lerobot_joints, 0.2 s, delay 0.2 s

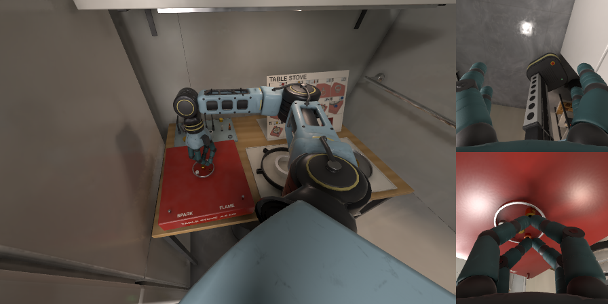R joints 84 67 -85 110 95 -97 136, 403 -286 954, -18 1 -98, -4 -100 0, 0, tips 17 -9 131, 19 5 130, -19 6 132, -19 -6 132. L joints 76 142 -46 133 -61 109 -34, 155 460 1132, -4 7 -100, 83 -55 -7, 112, tips 19 66 131, 19 -66 131, -19 -66 131, -19 66 131. Torso joints 695. Base. Head -50 47. Camera 101 -59 1395, 44 -52 -74, -76 -64 0
{"right_j1.pos": 83.9, "right_j2.pos": 67.0, "right_j3.pos": -85.4, "right_j4.pos": 110.4, "right_j5.pos": 94.9, "right_j6.pos": -97.1, "right_j7.pos": 136.3, "right_grip.pos": 0, "right_thumb_x.pos": 17.5, "right_thumb_y.pos": -9.0, "right_thumb_z.pos": 130.9, "right_index_x.pos": 18.6, "right_index_y.pos": 4.8, "right_index_z.pos": 130.1, "right_middle_x.pos": -18.6, "right_middle_y.pos": 5.9, "right_middle_z.pos": 131.6, "right_ring_x.pos": -18.6, "right_ring_y.pos": -5.8, "right_ring_z.pos": 131.6, "left_j1.pos": 76.3, "left_j2.pos": 141.8, "left_j3.pos": -46.4, "left_j4.pos": 133.0, "left_j5.pos": -61.2, "left_j6.pos": 109.2, "left_j7.pos": -34.5, "left_grip.pos": 100, "left_thumb_x.pos": 18.6, "left_thumb_y.pos": 66.1, "left_thumb_z.pos": 131.1, "left_index_x.pos": 18.6, "left_index_y.pos": -66.1, "left_index_z.pos": 131.0, "left_middle_x.pos": -18.6, "left_middle_y.pos": -66.1, "left_middle_z.pos": 131.0, "left_ring_x.pos": -18.6, "left_ring_y.pos": 66.1, "left_ring_z.pos": 131.0, "t1.pos": 695.5, "forward.pos": 0.0, "left.pos": 0.0, "turn_left.pos": 0.0, "pan.pos": -49.9, "tilt.pos": 47.4}

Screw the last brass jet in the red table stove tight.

{"right_j1.pos": 83.4, "right_j2.pos": 67.1, "right_j3.pos": -86.6, "right_j4.pos": 109.9, "right_j5.pos": 95.8, "right_j6.pos": -95.3, "right_j7.pos": 141.4, "right_grip.pos": 0, "right_thumb_x.pos": 18.5, "right_thumb_y.pos": -3.4, "right_thumb_z.pos": 128.8, "right_index_x.pos": 18.6, "right_index_y.pos": -4.0, "right_index_z.pos": 127.4, "right_middle_x.pos": -18.6, "right_middle_y.pos": -4.2, "right_middle_z.pos": 127.0, "right_ring_x.pos": -18.6, "right_ring_y.pos": 4.4, "right_ring_z.pos": 126.9, "left_j1.pos": 76.1, "left_j2.pos": 141.6, "left_j3.pos": -46.1, "left_j4.pos": 132.8, "left_j5.pos": -61.1, "left_j6.pos": 109.3, "left_j7.pos": -34.3, "left_grip.pos": 100, "left_thumb_x.pos": 18.6, "left_thumb_y.pos": 66.1, "left_thumb_z.pos": 131.1, "left_index_x.pos": 18.6, "left_index_y.pos": -66.1, "left_index_z.pos": 131.0, "left_middle_x.pos": -18.6, "left_middle_y.pos": -66.1, "left_middle_z.pos": 131.0, "left_ring_x.pos": -18.6, "left_ring_y.pos": 66.1, "left_ring_z.pos": 131.0, "t1.pos": 694.8, "forward.pos": 0.0, "left.pos": 0.0, "turn_left.pos": 0.0, "pan.pos": -49.9, "tilt.pos": 47.4}
